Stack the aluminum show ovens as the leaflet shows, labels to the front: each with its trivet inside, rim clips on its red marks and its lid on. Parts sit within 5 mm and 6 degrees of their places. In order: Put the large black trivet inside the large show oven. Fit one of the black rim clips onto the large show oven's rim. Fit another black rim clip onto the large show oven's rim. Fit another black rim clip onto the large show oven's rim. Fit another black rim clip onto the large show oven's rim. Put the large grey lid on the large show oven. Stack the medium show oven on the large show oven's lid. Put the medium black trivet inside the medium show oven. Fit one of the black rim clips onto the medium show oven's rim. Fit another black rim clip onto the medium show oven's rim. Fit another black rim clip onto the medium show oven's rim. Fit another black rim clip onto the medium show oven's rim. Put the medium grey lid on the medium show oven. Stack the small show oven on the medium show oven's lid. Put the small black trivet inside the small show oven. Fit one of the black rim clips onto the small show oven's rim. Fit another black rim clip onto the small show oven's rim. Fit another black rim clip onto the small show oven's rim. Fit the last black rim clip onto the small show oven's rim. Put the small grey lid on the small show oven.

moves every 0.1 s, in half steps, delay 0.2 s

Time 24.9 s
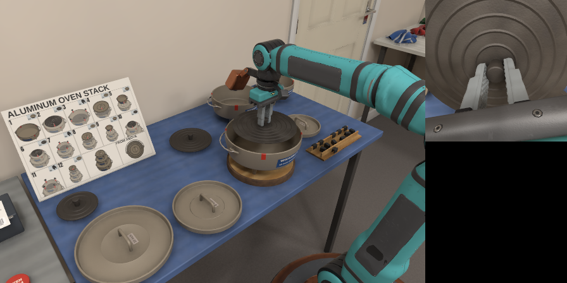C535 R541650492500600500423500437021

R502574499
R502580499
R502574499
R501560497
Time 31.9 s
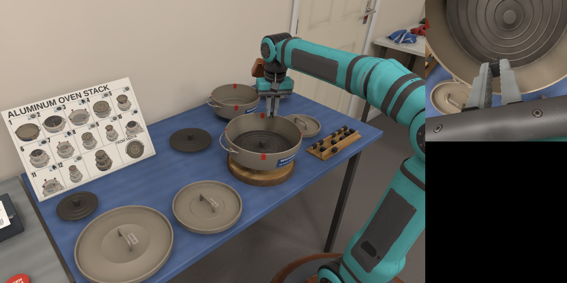C535 R545649502501600500400501493012

R353500471499520503500
R368502474501518502500
R402512480501512502500
R440522488500508500500
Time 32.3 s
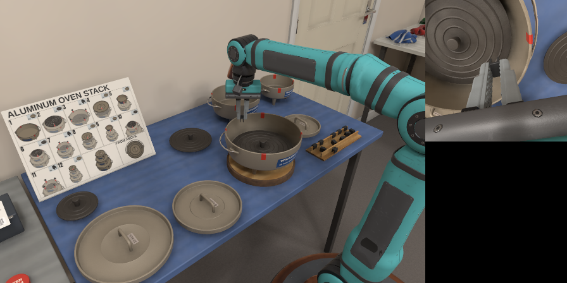C535 R520648497500600500400500506012

R472522494498504501500
hold
hold
hold
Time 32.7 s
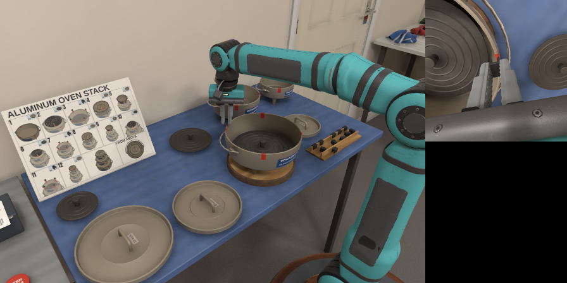C535 R510652495501600500401501510012

R499512498501500502500
R499524498
R499532498
R499530498
R501522497
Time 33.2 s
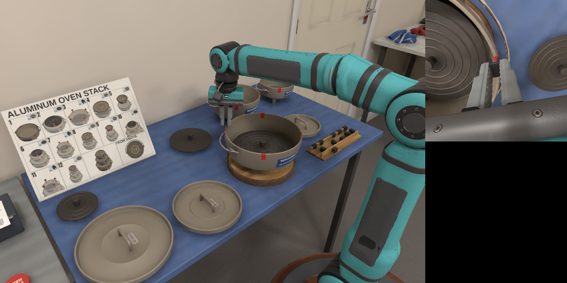C535 R509654495500600500401500511012

R501516497
hold
R500502500500500500510
R500498500500500500509
